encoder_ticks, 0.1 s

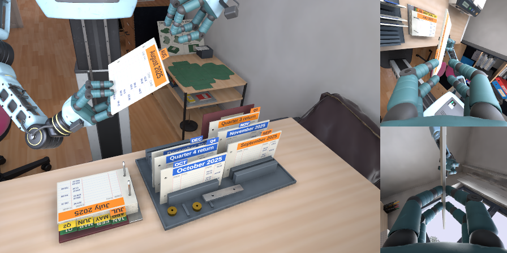R joints 38 13 -65 52 4 75 53, 492 53 1097, 7 81 58, 9 -58 81, 0, tips 19 -6 130, 19 8 131, -19 8 131, -19 -6 130. L joints 104 69 -95 95 -41 77 -48, 475 214 1239, -1 -74 -68, 31 -64 70, 16, tips 19 16 131, 19 -16 131, -19 -16 131, -19 16 131. Torso joints 831. Base. Camera 1111 73 1438, -77 23 -59, 25 97 6
2478,2200,1311,2634,2097,2902,2653,0,19,-6,130,19,8,131,-19,8,131,-19,-6,130,3231,2833,967,3133,1577,2922,1503,16,19,16,131,19,-16,131,-19,-16,131,-19,16,131,831,0,0,2048

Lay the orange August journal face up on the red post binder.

2326,2338,1383,2900,2130,2654,2497,0,19,18,115,19,-27,104,-19,-28,103,-19,27,104,3329,2705,893,3150,1454,2919,1919,16,19,15,130,19,-16,131,-19,-16,131,-19,16,130,832,0,0,2048
